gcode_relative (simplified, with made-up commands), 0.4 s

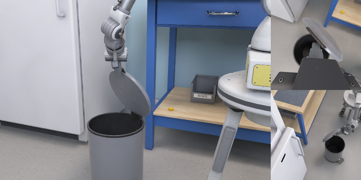R 565 -83 322, 18 -57 -80, -96 -29 -1, 0. Camera 117 918 607, 33 -89 -31, -94 -35 0

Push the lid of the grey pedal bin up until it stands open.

G91 G1 X-32.3 Y-60.4 Z22.1 A5.7 B1.7 C-4.7 S0.1
